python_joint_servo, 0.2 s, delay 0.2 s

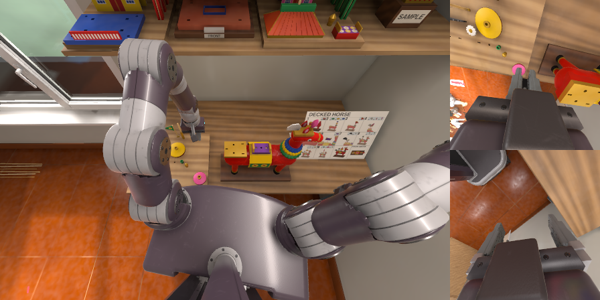R joints 57 25 42 109 12 3 -137, 218 -425 211, 2 -1 -100, 93 -36 2, 94. L joints 4 24 31 105 1 19 6, 399 213 270, 0 0 -100, 20 -98 0, 16. Torso joints 866. Base. Camera 4 9 962, 45 8 -89, 17 -99 0
right.servo_j([0.991, 0.431, 0.742, 1.902, 0.202, 0.051, -2.396])
right.gripper.move(0.094)
left.servo_j([0.075, 0.417, 0.542, 1.839, 0.014, 0.339, 0.112])
left.gripper.move(0.016)
torso.move(0.866)
base.move(0.000, 0.000, 0.000)

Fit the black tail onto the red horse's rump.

right.servo_j([0.990, 0.433, 0.740, 1.905, 0.200, 0.048, -2.393])
left.servo_j([0.342, 0.518, 0.544, 1.742, -0.021, 0.331, 0.383])
